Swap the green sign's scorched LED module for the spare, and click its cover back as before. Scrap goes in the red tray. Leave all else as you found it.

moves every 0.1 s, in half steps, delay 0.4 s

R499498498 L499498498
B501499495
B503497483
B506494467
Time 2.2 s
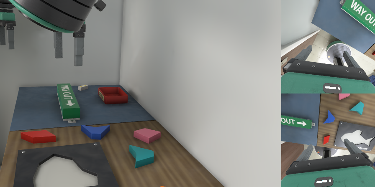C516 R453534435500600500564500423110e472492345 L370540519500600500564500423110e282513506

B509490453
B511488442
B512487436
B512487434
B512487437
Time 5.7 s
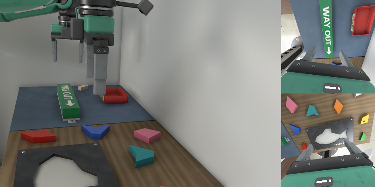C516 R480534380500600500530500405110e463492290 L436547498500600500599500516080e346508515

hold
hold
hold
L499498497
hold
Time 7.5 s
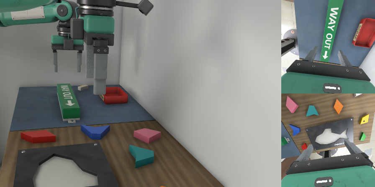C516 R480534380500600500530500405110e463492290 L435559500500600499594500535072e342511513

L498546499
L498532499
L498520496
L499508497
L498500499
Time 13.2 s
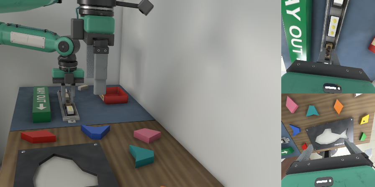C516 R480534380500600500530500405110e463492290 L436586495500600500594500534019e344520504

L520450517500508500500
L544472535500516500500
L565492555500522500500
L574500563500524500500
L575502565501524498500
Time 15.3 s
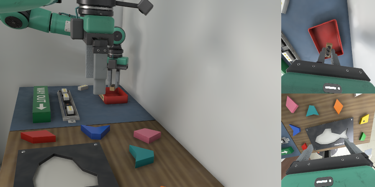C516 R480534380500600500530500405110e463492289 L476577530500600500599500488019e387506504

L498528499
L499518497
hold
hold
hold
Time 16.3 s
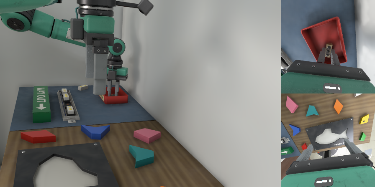C516 R480534380500600500530500405110e463492289 L476588530500600500599500488021e391507500

L499466497
L490450506500502500500
L476446516500506500500
L457458533500512500503
L438482549500520500500
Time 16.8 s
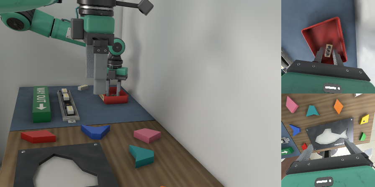C516 R480534380500600500530500405110e463492289 L476587530500600500599500488034e390507500

L428500559498524499500
L425502560498524499500
L425502560500524500503
L425502560500524500500
L426502558500524500500
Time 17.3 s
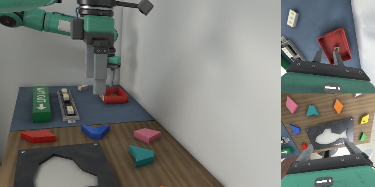C516 R480534380500600500530500405110e463492289 L465577539500600501597500476037e379505509

L430500556500522500500e461480526
L439500548500518500500
L453500537500514500500
L472498520500510500500
L489496507
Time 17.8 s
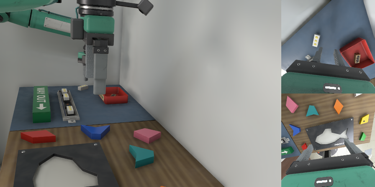C516 R480534380500600500530500405110e463492289 L445579556500600500589500455040e363502517

hold
hold
L494512503502504501494
L488526509502506501500
L490532506500504500500
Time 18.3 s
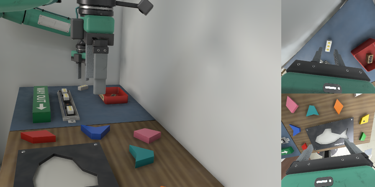C516 R480534380500600500530500405110e463492289 L436579563500600500584499446040e356499521

L495532501
L498526496
L498518496
hold
L497512498502500501466
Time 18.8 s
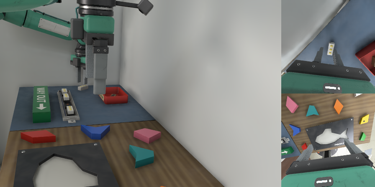C516 R480534380500600500530500405110e463492290 L435585565500600500583500444034e358500520

hold
hold
hold
L497512498499500502500
hold
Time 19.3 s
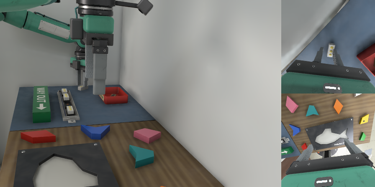C516 R480534380500600500530500405110e463492290 L435587564501600500582499443023e359502519

hold
hold
L497498498500500500510
L497484498500500500538
L497472498
L497466498
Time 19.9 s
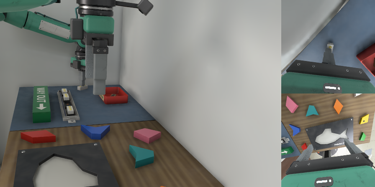C516 R480534380500600500530500405110e463492290 L435587564500600500583500444000e360502519

L498476496
hold
hold
hold
hold
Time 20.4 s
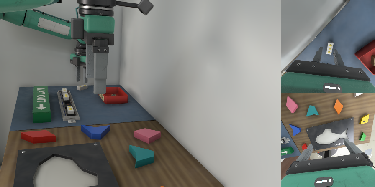C516 R480534380500600500530500405110e464492290 L435583565500600500583500444038e357500520

hold
hold
hold
L501512494500498500496
L504526489
L503528490500498500500
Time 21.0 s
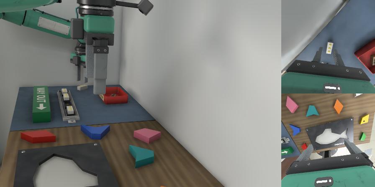C516 R480534380500600500530500405110e463492290 L435582565500600500583500444038e357500520

L500522496
L498514499
L499506497
hold
hold
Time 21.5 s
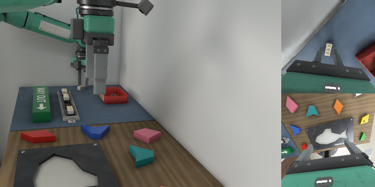C516 R480534380500600500530500405110e463492290 L436588563500600500583500445034e359502519

L498496499502500501466
hold
hold
hold
hold
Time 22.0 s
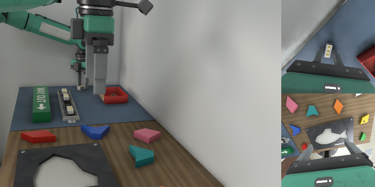C516 R480534380500600500530500405110e463492290 L436590563500600500583500445034e360503518

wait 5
L497472498
L497448494500498500500
L499442474500490500500
L499452451500482500500
L499472427498474499500e469498505
L499490411498466499500
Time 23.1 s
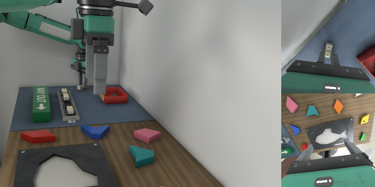C516 R480534380500600500530500405110e463492290 L436587564500600500583501445019e359502518

L500500402500462500500
L500500402500462500500
L499498404499462502500
L499498404499462502500
L500500402500462500500
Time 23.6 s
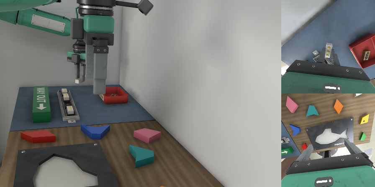C516 R480534380500600500530500405110e463492289 L436578549500600500593500463019e349501521

L500498402500464500500
L500498402500464500500
L499500407500462500500
L500502414500464500500e506532471
L499508427500470500500
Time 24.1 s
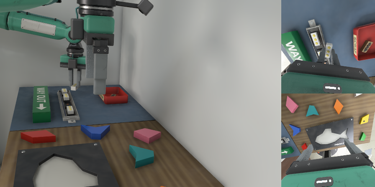C516 R480534380500600500530500405110e463492290 L436578522500600500600500499019e344507516

L500520453500482500500
L498528476
L498520492
hold
hold
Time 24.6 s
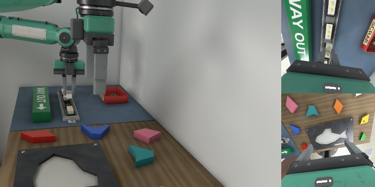C516 R480534380500600500530500405110e463492290 L436579498500600500595500531019e344516508

hold
hold
hold
L498500499
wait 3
L498502499
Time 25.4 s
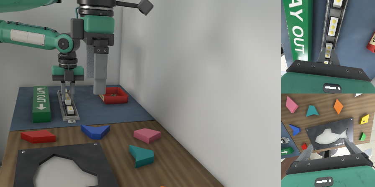C516 R480534380500600500530500405110e463492290 L436584495500600500594500534019e344519505

L497508501
L498510499
L498510499
L498512499
L498516499
L496522500
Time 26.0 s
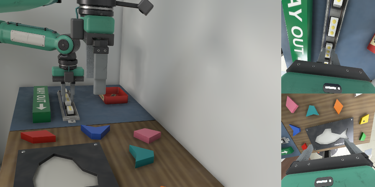C516 R480534380500600500530500405110e463492290 L436585496499600500594500534019e344519505

L496528500500500500500
L496530500
hold
hold
L496516500
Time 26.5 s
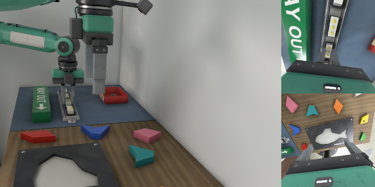C516 R480534380500600500530500405110e463492290 L436586495500600500594500534019e344519504

L497504501500500500517
L498500499
L498494499
L497470498
L489452498500500500522
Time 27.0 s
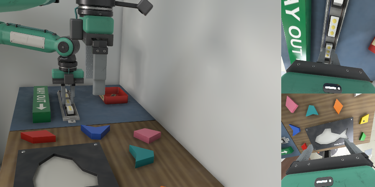C516 R480535380500600500530500405110e463492290 L436587495500600500594500534019e344520504

L462454498e470476524
L430466500500500500519
L410480503
L404488501500498500500
L420494502
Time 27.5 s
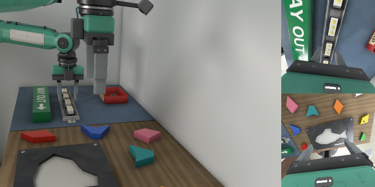C516 R480534380500600500530500405110e464492290 L436582496500600500594500534057e343518506

L444496500
L473498498
L492498498
hold
hold
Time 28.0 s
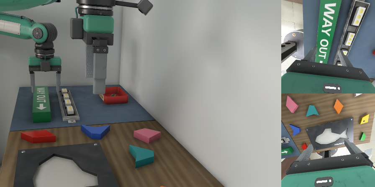C516 R480534380500600500530500405110e463492290 L414576496501600500594499535076e323508513

hold
L498514499500500500497
L498532499
L499540497
L499540497
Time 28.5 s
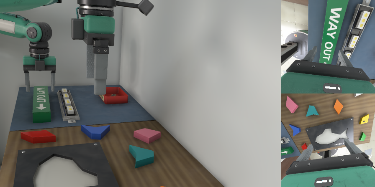C516 R480534380500600500530500405110e463492290 L410576496500600500594500535076e320506513

L498532499
L497524498
L498514499
L498506499
hold
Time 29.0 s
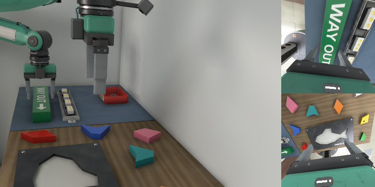C516 R480534380500600500530500405110e463492290 L411585496500600500594500535073e320510511

hold
L499498497500500500471
hold
hold
hold
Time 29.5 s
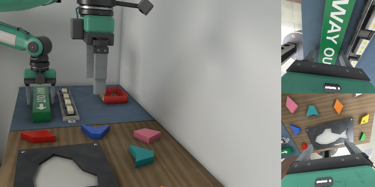C516 R480534380500600500530500405110e463492290 L410589496500600500594500535073e320511509

hold
hold
L498474499e505488512
L502450501
L519440507
L541444513
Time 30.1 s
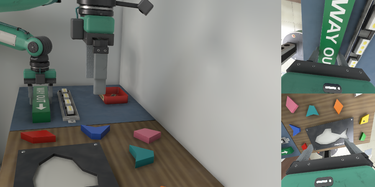C516 R480534380500600500530500405110e463492290 L410589496500600500594500535056e321511509

L567466524
L585490529
L580506526
L560514520
L532524509
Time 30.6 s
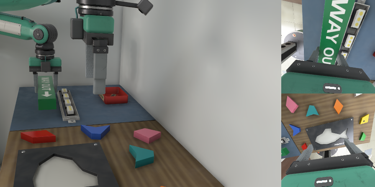C516 R480534380500600500530500405110e463492290 L417577499500600500594500534056e324508513

L508530502
L498520499
L498506499
hold
hold
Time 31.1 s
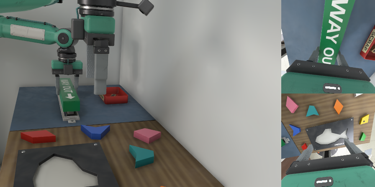C516 R480534380500600500530500405110e463492290 L433581504500600499594500535056e340515509

L498500499
L498504499
L497510498
L497514498
L499516497
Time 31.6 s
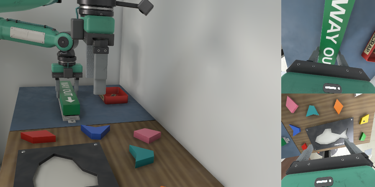C516 R480534380500600500530500405110e463492290 L433583504500600500594500535056e340516508

L499516497
L497520498
L497526498
hold
hold
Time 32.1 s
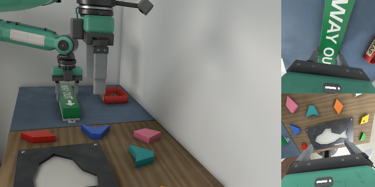C516 R480534380500600500530500405110e463492290 L433586504500600500594500535056e341517507

hold
hold
L498512499e501498503
L498504499500500500522
L498500499
L498494499
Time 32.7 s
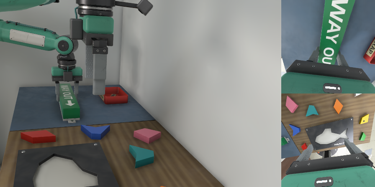C516 R480534380500600500530500405110e463492290 L433587504500600500594500535056e341517507

L497474498
L495456497
L498440496
L498428496500500500518
L493420491
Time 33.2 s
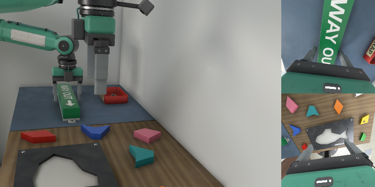C516 R480534380500600500530500405110e464492290 L433586505500600500594500535078e341516508

L488416486500500500526
L484414479
L483418478
L485430482e503478518
L489448487
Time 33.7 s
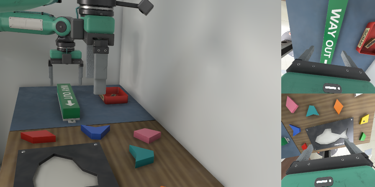C516 R480534380500600500530500405110e463492290 L432568503500600500594500535106e339512512

L493470491
hold
L498498499
hold
hold
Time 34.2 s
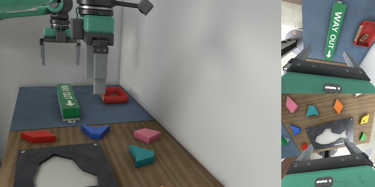C516 R480534380500600500530500405110e463492290 L429549499501600500594500535110e337506517

hold
hold
hold
hold
hold
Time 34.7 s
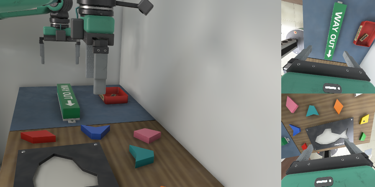C516 R480534380500600500530500405110e463492290 L428549499500600500594500535110e337506517

hold
hold
hold
hold
hold
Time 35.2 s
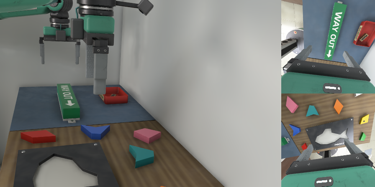C516 R480534380500600500530500405110e463492290 L428549499500600500594500535110e337506517

done
